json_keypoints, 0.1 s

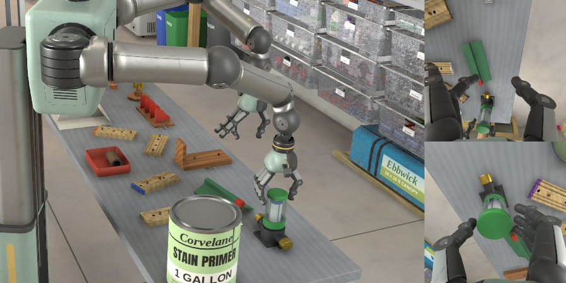R 615 11 1009, -1 0 -100, -99 -17 1, 68, tips 0 -43 145, 23 42 147, 0 42 146, -23 41 146. L 544 291 1074, -6 -1 -100, 93 37 -6, 59, tips 0 39 145, 23 -100 132, 0 -37 146, -23 -102 129. Base. Camera 357 -1632 1901, 3 91 -41, 100 -1 6
{"right": {"points": [615.9, 10.7, 1129.2, 658.0, 18.2, 1008.8, 571.6, 3.3, 1009.5], "thumb": [0.0, -43.3, 145.0], "index": [23.0, 42.0, 146.6], "middle": [0.0, 42.1, 146.4], "ring": [-23.0, 40.8, 146.2]}, "left": {"points": [550.8, 292.5, 1193.3, 580.4, 305.8, 1071.2, 507.1, 276.9, 1075.8], "thumb": [0.0, 39.3, 144.6], "index": [23.0, -99.9, 131.6], "middle": [0.0, -37.4, 146.4], "ring": [-23.0, -102.4, 129.0]}, "base": [0.0, 0.0, 0.000]}

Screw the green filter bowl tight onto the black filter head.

{"right": {"points": [616.3, 10.9, 1129.1, 650.1, 36.9, 1008.8, 580.5, -16.0, 1009.5], "index": [23.0, 41.7, 146.6], "middle": [0.0, 42.4, 146.4], "ring": [-23.0, 40.5, 146.4]}, "left": {"points": [550.9, 292.3, 1193.3, 580.8, 305.7, 1071.2, 506.8, 276.6, 1075.9], "thumb": [0.0, 39.6, 144.6], "index": [23.0, -102.9, 128.7], "middle": [0.0, -37.6, 146.5], "ring": [-23.0, -102.3, 128.9]}}
